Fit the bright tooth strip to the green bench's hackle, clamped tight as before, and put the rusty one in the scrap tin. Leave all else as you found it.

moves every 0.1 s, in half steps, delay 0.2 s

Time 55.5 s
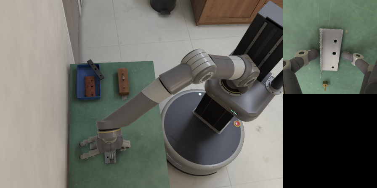C562 R495838351500600500400500490056t500459664i530625657m500539666r470625657e572723394

R501504502t500505494
R503506501m500495495
R500504500m500496499
R500504500m500495500
R500502500t500501500m500495500
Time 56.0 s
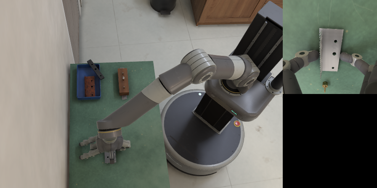C562 R496839351500600500400500490047t500463659i530625657m500534660r470625657e572723394

Rt500502501m500500499
Rt500503501m500501500
Rt500500501m500496499
R500498500t500501500i500497502m500492498r500497502
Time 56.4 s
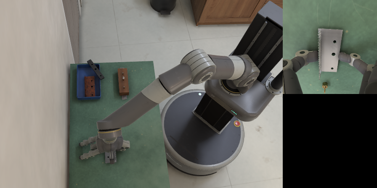C562 R496839351500600500400500490042t500465658i530625657m500530660r470625657e572724394

Rt500502498i500496504m500491498r500496504
R500498500t500504498i500496503r500496503
R500496500i500493505r500494505
Rt500506498i500494505m500492498r500494505
R500496500t500506497i500493505m500491497r500493505
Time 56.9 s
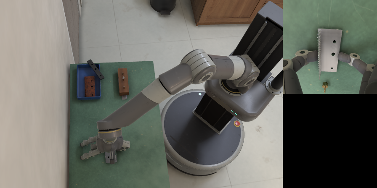C562 R496839351500600500400500490041t500464658i530621660m500529660r470621660e572724394

R500494500
R500494500t500507497i500495503m500490496
Ri500496503m500489495r500496503
R500496500t500508497i500496503m500488495r500495503
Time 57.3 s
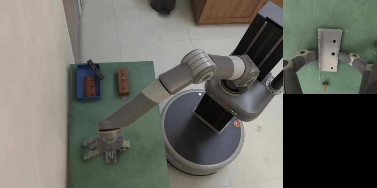C562 R496839351500600500400500490041t500464658i530613666m500529661r470613666e572723394

hold
Rt500509496i500496503m500486494r500495503
hold
R501496502500502500500t500510495i500497502m500485493r500496503
